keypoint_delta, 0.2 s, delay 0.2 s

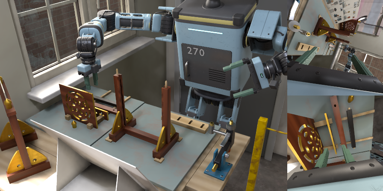R -280 641 1272, 0 100 0, 56 0 83, 43. L 310 511 989, -90 40 15, -39 -92 7, 110. Base. Camera 824, -2 49 87, 100 5 0

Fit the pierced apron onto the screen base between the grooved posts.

R499583486499501499499501499 L500500500 B500500500
